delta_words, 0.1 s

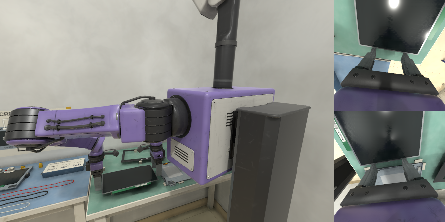R -53 494 761, 1 100 0, -37 0 93, 70. L -327 494 649, -1 100 0, 38 0 -93, 70. Base. Camera 538, 0 21 98, 100 -1 0

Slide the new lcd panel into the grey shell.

R right 34 up 1 away 15 tipnear 1 tipleft 2 L right 50 away 21 tipaway 1 tipright 2 B500500500
